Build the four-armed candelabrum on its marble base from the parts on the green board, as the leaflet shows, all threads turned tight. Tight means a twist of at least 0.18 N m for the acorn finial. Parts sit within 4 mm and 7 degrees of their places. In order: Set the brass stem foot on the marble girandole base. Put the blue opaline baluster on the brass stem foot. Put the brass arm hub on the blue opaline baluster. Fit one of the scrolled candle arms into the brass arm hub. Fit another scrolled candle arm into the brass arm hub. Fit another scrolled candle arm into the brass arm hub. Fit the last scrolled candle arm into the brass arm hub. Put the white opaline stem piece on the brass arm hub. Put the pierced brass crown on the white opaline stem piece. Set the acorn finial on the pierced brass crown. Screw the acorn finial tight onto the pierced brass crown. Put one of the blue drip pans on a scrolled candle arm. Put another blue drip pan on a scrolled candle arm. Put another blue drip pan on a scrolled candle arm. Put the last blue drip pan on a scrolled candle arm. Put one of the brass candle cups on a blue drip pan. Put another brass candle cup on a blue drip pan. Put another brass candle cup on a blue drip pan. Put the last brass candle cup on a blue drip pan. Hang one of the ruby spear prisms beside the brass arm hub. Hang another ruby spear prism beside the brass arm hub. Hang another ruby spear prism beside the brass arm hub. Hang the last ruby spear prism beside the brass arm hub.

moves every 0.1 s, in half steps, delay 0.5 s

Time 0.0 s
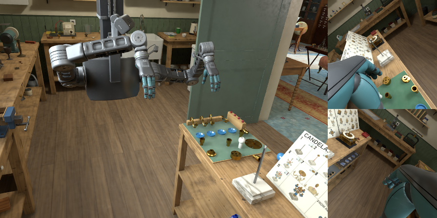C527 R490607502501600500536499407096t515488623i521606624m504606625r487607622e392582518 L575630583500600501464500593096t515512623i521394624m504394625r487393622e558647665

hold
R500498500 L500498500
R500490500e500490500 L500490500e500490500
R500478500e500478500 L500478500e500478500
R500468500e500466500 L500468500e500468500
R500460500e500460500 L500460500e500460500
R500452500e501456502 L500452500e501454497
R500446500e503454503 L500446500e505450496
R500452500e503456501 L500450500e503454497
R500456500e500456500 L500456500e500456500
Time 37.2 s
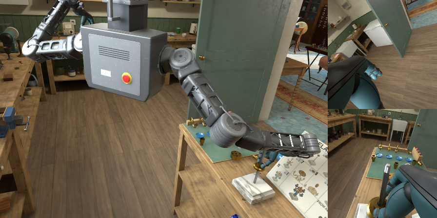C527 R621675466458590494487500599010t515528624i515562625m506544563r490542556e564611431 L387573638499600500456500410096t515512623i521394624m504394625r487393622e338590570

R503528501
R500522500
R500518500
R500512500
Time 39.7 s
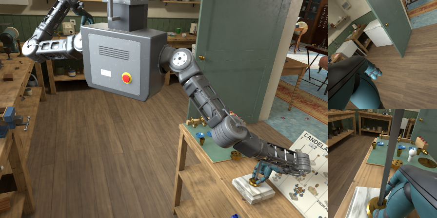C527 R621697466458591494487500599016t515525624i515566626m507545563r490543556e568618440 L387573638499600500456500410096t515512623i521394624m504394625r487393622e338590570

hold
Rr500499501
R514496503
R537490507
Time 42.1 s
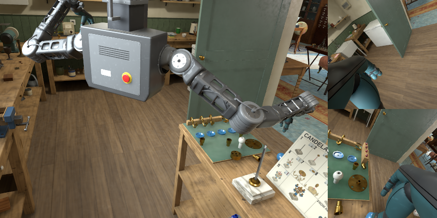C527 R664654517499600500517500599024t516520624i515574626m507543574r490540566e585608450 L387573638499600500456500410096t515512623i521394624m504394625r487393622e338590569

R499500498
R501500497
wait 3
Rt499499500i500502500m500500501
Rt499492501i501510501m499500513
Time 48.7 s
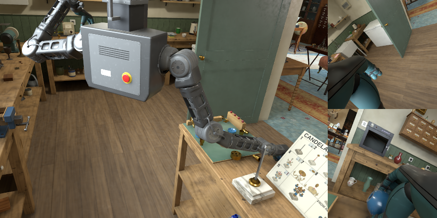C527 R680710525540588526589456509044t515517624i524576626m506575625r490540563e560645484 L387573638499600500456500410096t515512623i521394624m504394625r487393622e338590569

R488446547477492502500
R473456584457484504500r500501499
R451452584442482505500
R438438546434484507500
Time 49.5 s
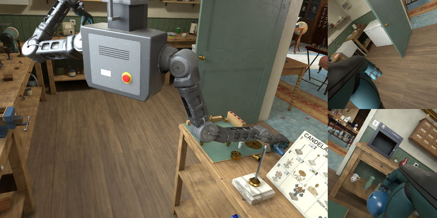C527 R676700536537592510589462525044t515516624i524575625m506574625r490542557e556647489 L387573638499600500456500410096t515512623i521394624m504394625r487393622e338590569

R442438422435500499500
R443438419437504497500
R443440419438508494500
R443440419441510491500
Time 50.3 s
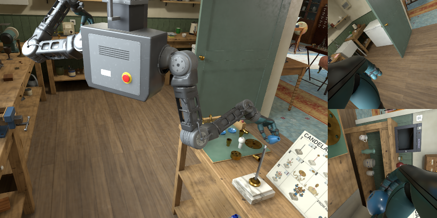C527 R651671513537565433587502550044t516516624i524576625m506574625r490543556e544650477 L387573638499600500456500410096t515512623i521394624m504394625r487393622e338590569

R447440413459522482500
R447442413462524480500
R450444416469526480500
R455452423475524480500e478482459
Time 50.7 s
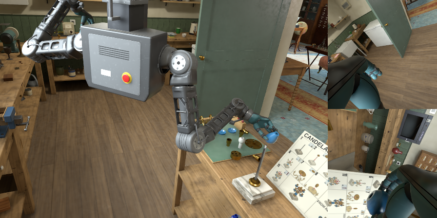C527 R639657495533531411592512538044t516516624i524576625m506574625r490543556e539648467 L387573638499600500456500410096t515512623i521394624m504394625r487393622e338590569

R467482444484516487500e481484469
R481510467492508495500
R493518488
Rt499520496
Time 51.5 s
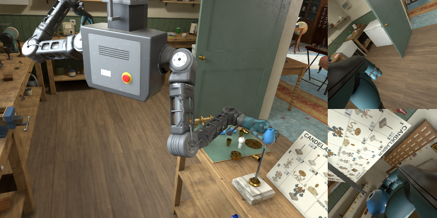C527 R621640466510491401600501510044t516516624i524576625m506574625r490543556e529642449 L387573638499600500456500410096t515512623i521394624m504394625r487393622e338590569

R500504500491500506500
R500508500493500505500
R501508502
R501510502
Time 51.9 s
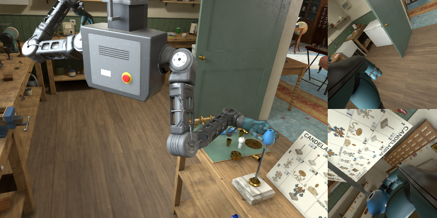C527 R621641466510491401600501510044t515517624i524576625m506575625r490543556e528642449 L387573638499600500456500410096t515512623i521394624m504394625r487393622e338590569

R500510500
R500510500
R500508500
R500508500
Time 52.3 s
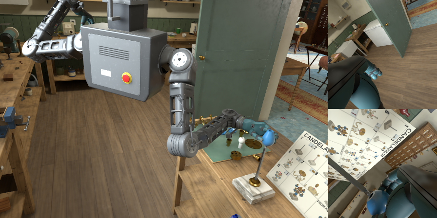C527 R621642466510487401599504509044t515517624i524576625m506575625r490543556e529641449 L387573638499600500456500410096t515512623i521394624m504394625r487393622e338590569

R500510500
R500510500
R500508500
R502508499
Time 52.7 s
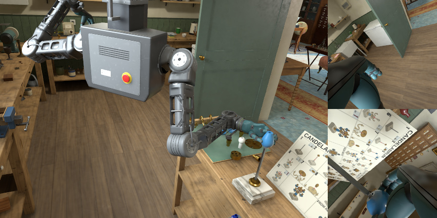C527 R621644467510487401599504509044t515517624i524576625m506575625r490543556e528642450 L387573638499600500456500410096t515512623i521394624m504394625r487393622e338590569

R502508499
R500506500
hold
Rt502520497m500490498
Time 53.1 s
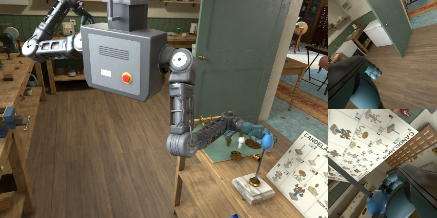C527 R621646467510487401599504509044t515517624i524576625m506575625r490543556e528642450 L387573638499600500456500410096t515512623i521394624m504394625r487393622e338590569

hold
R500502500
R500522500
R500546500
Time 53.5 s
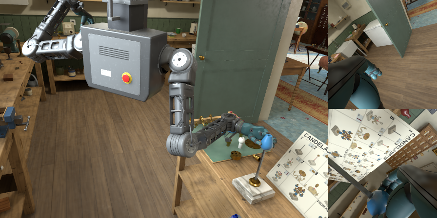C527 R621648467510487401599504509044t514516624i524575625m506575625r490543556e528642450 L387573638499600500456500410096t515512623i521394624m504394625r487393622e338590569

R500564500
R500570500
R502570499e508508514
R500572500e510508515
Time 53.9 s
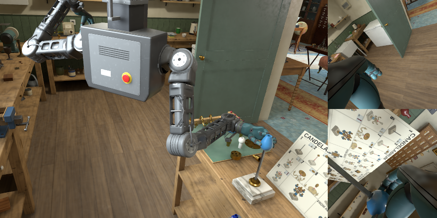C527 R621648467510487401599504509044t515516624i524575625m506574626r490543556e528642450 L387573638499600500456500410096t515512623i521394624m504394625r487393622e338590569

R501572502
R501572502
R500570500
R502566499
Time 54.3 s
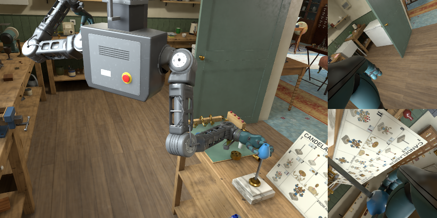C527 R621661467510486401599504509044t515516624i524575625m506574626r490543556e527644453 L387573638499600500456500410096t515512623i521394624m504394625r487393622e338590569

R501554502
R501542502
R502530499
R502522499
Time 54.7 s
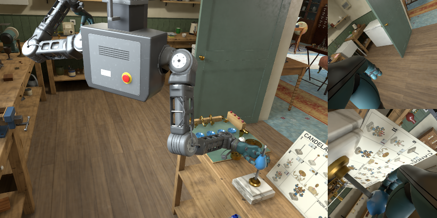C527 R621676467510486401599504509044t515516624i524575625m506574626r490543556e529646457 L387573638499600500456500410096t515512623i521394624m504394625r487393622e338590570

R500518500
R501518502
hold
hold
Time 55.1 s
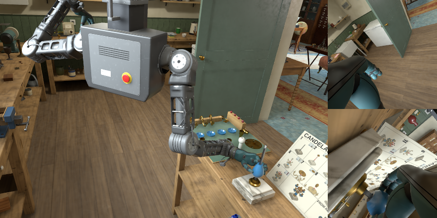C527 R621687467510486401599504510044t515516624i525575625m506574626r490543556e531648462 L387573638499600500456500410096t515512623i521394624m504394625r487393622e338590570

Rt502521496i498490499
R500502500
Rt502516497i498493499m500493498
Rt501505499i500498499m500497499
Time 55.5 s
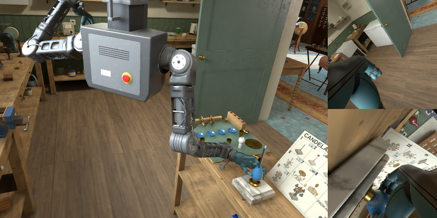C527 R621691467510486401599504510044t515516624i524575625m506574626r490543556e532648464 L387573638499600500456500410096t515512623i521394624m504394625r487393622e338590570

Rt500499500i501501500m500501500
Rt500497500i501503500m500503500
Rt500496500i500505500m500505500
Rt501490500i500511500m500514500r500498504
Rt501493500i499509500m500511500r500497506
Rm500506499r500498508
hold
Rr500500504
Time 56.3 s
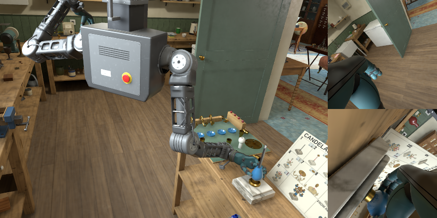C527 R621691467510487401599504510048t514514624i525577625m506576626r490543556e532648464 L387573638499600500456500410096t515512623i521394624m504394625r487393622e338590569

hold
Rt500501500
R501498502t500501500
R500490511
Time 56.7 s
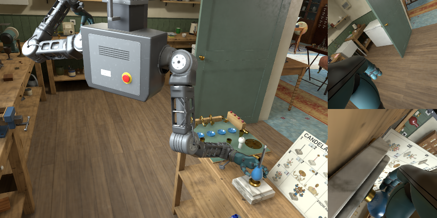C527 R621691467510487401599504510067t515506624i524587625m506588626r490540562e532648464 L387573638499600500456500410096t515512623i521394624m504394625r487393622e338590570

R498482522e509498496
R497474531e509498496
R498470533e505500502
R496480523
hold
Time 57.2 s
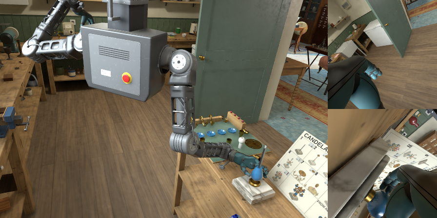C527 R621691467510487401599504510066t515506624i524587625m506588625r490540566e532648464 L387573638499600500456500410096t515512623i521394624m504394625r487393622e338590570

hold
hold
R484482504
R467464509
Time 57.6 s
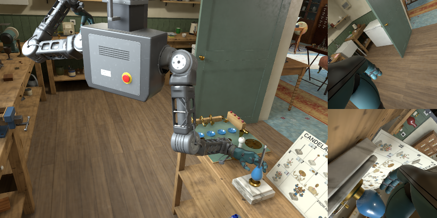C527 R620686472510487401599504510066t515506624i524587625m506588625r490540566e533648464 L387573638499600500456500410096t515512623i521394624m504394625r487393622e338590570

R447448512
R437436514
R427428518
R426424518
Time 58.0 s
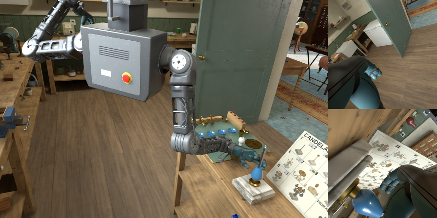C527 R620686474510487401599504510066t515506624i524587625m506588625r490540566e533648464 L387573638499600500456500410096t515512623i521394624m504394625r487393622e338590570

R424422519
R425422516
R429428515e469486480
R437436514
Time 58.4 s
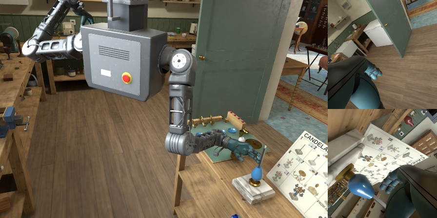C527 R610675476510487401599504510066t515506624i524587625m506588625r490540566e526647459 L387573638499600500456500410096t515512623i521394624m504394625r487393622e338590569

R451450513
R467466509
R483482505
hold
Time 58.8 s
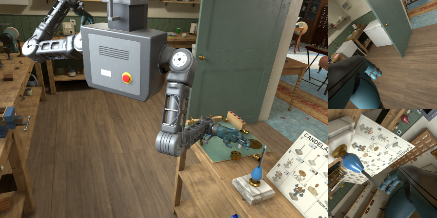C527 R595659480511487401599504510066t515506624i524587625m506588625r490540566e516643454 L387573638499600500456500410096t515512623i521394624m504394625r487393622e338590569

hold
hold
hold
R508504503504498499500
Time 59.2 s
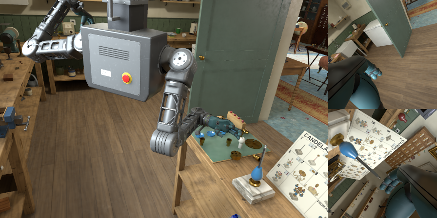C527 R584649482510487401599504510066t515506624i524587625m506588625r490540566e511641451 L387573638499600500456500410096t515512623i521394624m504394625r487393622e338590570

R518512508509494501500e518500497
R529522514516490502500e530502495
R538530520522488502500e538502494
R547538527531484503500e547502494
R554542535536482505500e557500493
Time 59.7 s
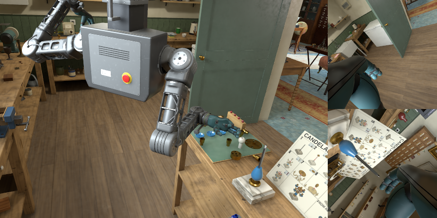C527 R583648482510487401599504510066t515506624i524587625m506588625r490540566e511641451 L387573638499600500456500410096t515512623i521394624m504394625r487393622e338590570

R558546544541482506500e564498494
R559546552545482506500e569496496
R557546557549484509500e573492495
R552544561550486513500e576490496
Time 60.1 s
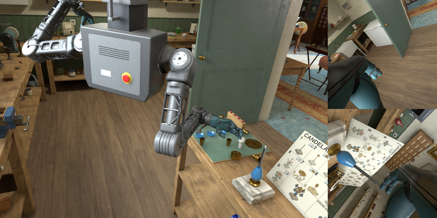C527 R589653485516497401599503516066t515506624i524587625m506588625r490540566e516642450 L387573638499600500456500410096t515512623i521394624m504394625r487393622e338590570

R547540565551488515500e577484498
R540534568549490515500e575482499
R532528565547494516500e571478500
R526522561543496517500e565478501
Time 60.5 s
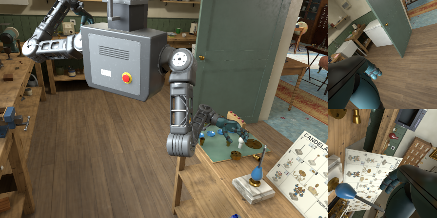C527 R601663494528525407596500529066t515506624i524587625m506588625r490540566e529642449 L387573638499600500456500410096t515512623i521394624m504394625r487393622e338590569

R519516555539498517500e558476501
R513510549534500515500e550478502
R508506542527502515500e542480503
R503504531522502513500e533482502
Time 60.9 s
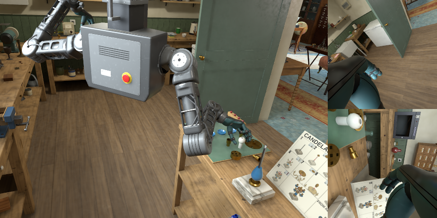C527 R611673508531557424593497536066t515506624i524587625m506588625r490540566e545639450 L387573638499600500456500410096t515512623i521394624m504394625r487393622e338590570

R504500522516502509500e524486501
R501500513e513492501
hold
R498500501501500502500
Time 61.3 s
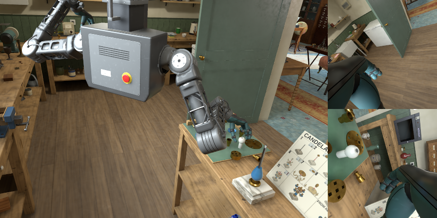C527 R616677521525579444593497537066t515506624i524587625m506588625r490540566e557634450 L387573638499600500456500410096t515512623i521394624m504394625r487393622e338590570

hold
hold
R500508494513504501500t500497500i500503500m500503500
R497518488527510504500
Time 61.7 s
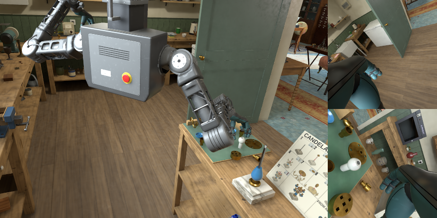C527 R616678526518586453594499535066t515506624i524587625m506588625r490540566e563632451 L387573638499600500456500410096t515512623i521394624m504394625r487393622e338590569

R496526480542518509500
R496532478553524509500
R496536474557528508500
R494540472557532508500
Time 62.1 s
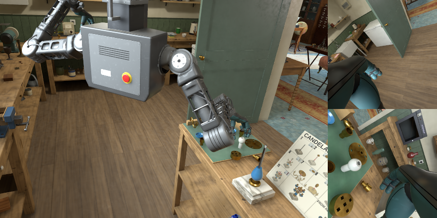C527 R616678526518587454594500535066t515506624i524587625m506588625r490540566e563631451 L387573638499600500456500410096t515512623i521394624m504394625r487393622e338590569

R494540474558534505500
R494540474555536504500e404508490
R492540475550536502500e410510501
R493536477545536500500e428504502
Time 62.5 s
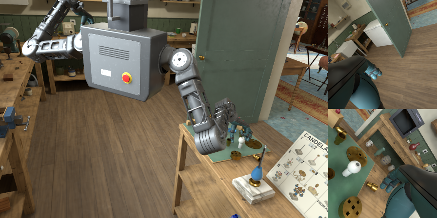C527 R615683524509597478597497524072t515504624i524590625m506590625r490540566e551633444 L387573638499600500456500410096t515512623i521394624m504394625r487393622e338590569

R493530483536528499500e454498497
R495520487523520499500e479492491
R498510494513510499500e492496495
Re497498499
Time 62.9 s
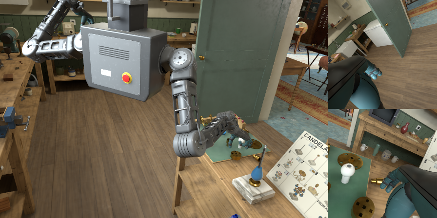C527 R614691520504599516600497498072t515504624i524590625m506590625r490540566e532634440 L387573638499600500456500410096t515512623i521394624m504394625r487393622e338590569

hold
hold
hold
hold
